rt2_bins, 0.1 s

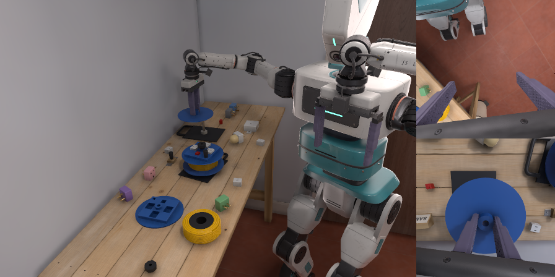R 171 -676 142, 1 0 -100, 94 34 1, 31. L 337 158 325, 0 0 -100, 0 100 0, 128. Base. Camera 1082 537 794, -55 -69 -47, -75 65 -7

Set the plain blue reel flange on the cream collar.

0 128 128 128 128 128 128 255 128 128 128 128 128 128 0 128 128 128
